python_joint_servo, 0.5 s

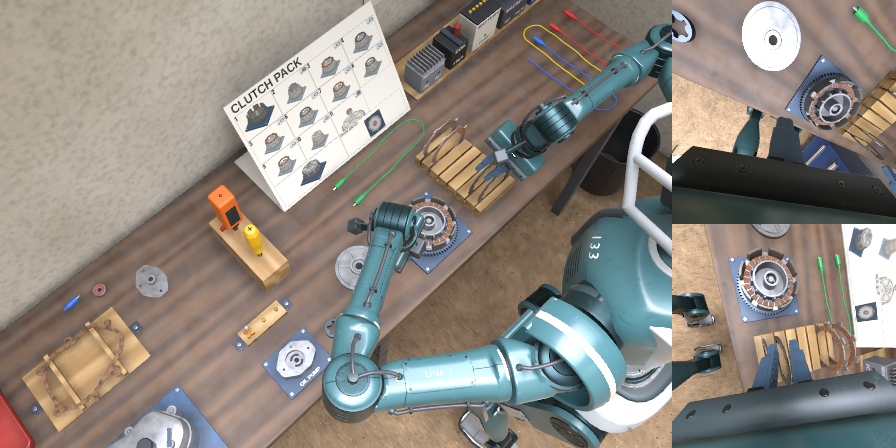R joints 81 42 -85 129 66 -76 -7, 398 -61 158, 33 29 -90, 93 4 36, 16. L joints 99 59 -104 121 98 -74 78, 382 192 144, -2 -20 -98, 32 -93 18, 0. Torso joints 406. Base. Camera 82 597 1328, 34 -27 -90, -68 -74 -4
right.servo_j([1.422, 0.726, -1.477, 2.251, 1.146, -1.319, -0.116])
right.gripper.move(0.016)
left.servo_j([1.735, 1.025, -1.808, 2.103, 1.717, -1.283, 1.366])
left.gripper.move(0.000)
torso.move(0.406)
base.move(0.000, 0.000, 0.000)

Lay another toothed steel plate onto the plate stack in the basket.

right.servo_j([1.413, 0.842, -1.421, 2.017, 1.568, -1.375, -0.413])
